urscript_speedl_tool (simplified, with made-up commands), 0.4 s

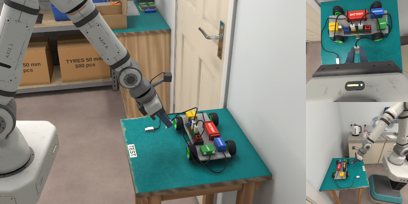R 42 683 1044, 52 84 15, 22 3 -97, 15. Camera 784, 0 50 86, 100 1 0

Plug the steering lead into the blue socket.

speedl(in_tool([0.062, -0.063, 0.064, -0.02, 0.72, 0.00]), a=5)
rq_move(254)
